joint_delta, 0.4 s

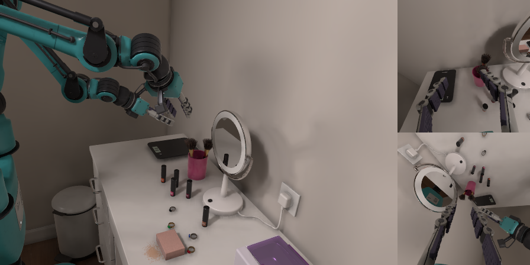R joints 19 4 107 36 68 -74, 580 -216 1143, 53 40 -75, -70 70 -12, 38. L joints -23 19 142 -39 43 -131, 630 42 1015, 84 11 -54, 14 -99 1, 80. Torso joints 131. Camera 243 -981 1457, 43 81 -41, 90 -44 7

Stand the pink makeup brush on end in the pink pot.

R499500500499499501500 L507475485501494496500
